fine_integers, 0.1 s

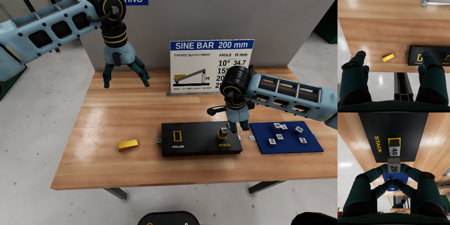R 425 -273 1026, -2 -35 -94, 100 -5 0, 18, tips 18 -16 131, 19 18 131, -19 6 127, -19 -6 127. L 533 116 1163, 0 0 -100, 0 -100 0, 112, tips 19 66 131, 19 -66 131, -19 -66 131, -19 66 131. Base. Camera 129 -4 1515, 60 -3 -80, -5 -100 0
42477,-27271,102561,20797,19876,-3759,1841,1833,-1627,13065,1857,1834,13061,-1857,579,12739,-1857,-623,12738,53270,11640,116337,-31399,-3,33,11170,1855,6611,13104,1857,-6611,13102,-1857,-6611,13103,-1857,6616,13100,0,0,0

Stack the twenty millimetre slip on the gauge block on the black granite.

42563,-26179,101797,20447,20277,-3651,310,1833,-523,12666,1857,31,12359,-1857,-37,12429,-1857,-9,12426,53270,11658,116333,-31400,-3,44,11170,1855,6611,13104,1857,-6611,13102,-1857,-6611,13103,-1857,6615,13100,-22,25,-1
